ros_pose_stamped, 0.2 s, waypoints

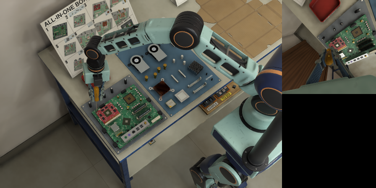R 515 406 135, -8 19 -98, -40 -91 -14, 18. Base. Camera -184 678 1521, 38 -27 -88, -61 -80 -2
pose: {position: {x: 0.5150, y: 0.4057, z: 0.1353}, orientation: {x: -0.975, y: 0.200, z: 0.058, w: 0.084}}
gripper: {position: 0.0182}
base: {forward: 0.0000, left: 0.0000, turn_left: 0.000}

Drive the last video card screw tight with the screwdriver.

pose: {position: {x: 0.5119, y: 0.4026, z: 0.1332}, orientation: {x: -0.974, y: 0.207, z: 0.057, w: 0.079}}
gripper: {position: 0.0000}
base: {forward: -0.0001, left: -0.0004, turn_left: 0.000}
